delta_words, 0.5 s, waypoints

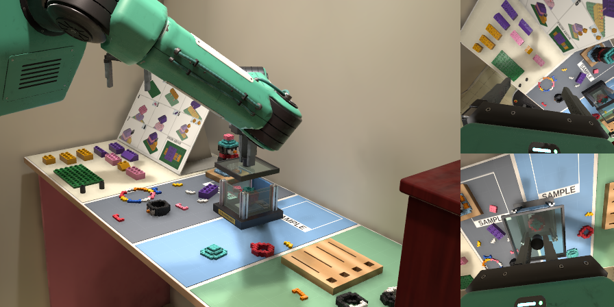R 56 548 1491, -1 100 0, 56 0 -83, 24. L -289 418 1751, 1 100 0, 95 0 -30, 110. Base. Camera 709, 1 34 94, 100 -2 0

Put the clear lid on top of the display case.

R right 7 down 25 away 6 tipaway 0 close 24 L right 0 B500500500
